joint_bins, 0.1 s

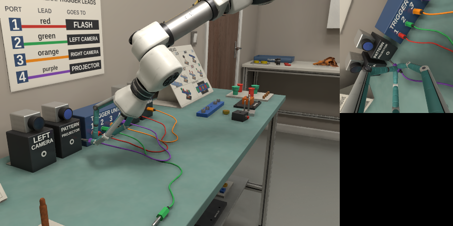R joints 94 8 -119 83 -134 43 83, 679 131 68, 65 27 -72, -66 -27 -70, 2, tips 0 -2 194, 10 3 198, -10 2 198. Torso joints 435. Base. Camera -27 539 371, 68 -67 -28, -70 -71 0

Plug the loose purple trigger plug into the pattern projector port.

126 125 128 120 132 127 123 24 128 128 128 128 128 128 128 128 128 128 128 128 128
